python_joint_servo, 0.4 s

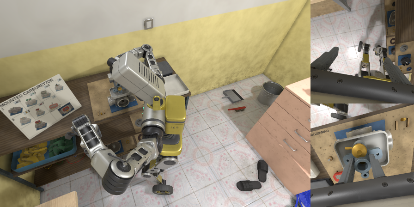R joints 125 73 -108 125 -73 97 -64, 335 -292 201, 1 0 -100, 91 42 1, 35. L joints -20 133 42 119 132 -83 49, 337 223 277, 0 0 -100, 0 -100 0, 110. Torso joints 421. Base. Camera 3 586 1057, 5 -64 -76, -100 -5 -1
right.servo_j([2.180, 1.279, -1.891, 2.176, -1.282, 1.686, -1.120])
right.gripper.move(0.035)
left.servo_j([-0.350, 2.322, 0.730, 2.070, 2.298, -1.440, 0.859])
left.gripper.move(0.110)
torso.move(0.421)
base.move(0.000, 0.000, 0.000)

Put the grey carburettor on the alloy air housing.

right.servo_j([2.169, 1.275, -1.894, 2.170, -1.282, 1.677, -1.114])
right.gripper.move(0.000)
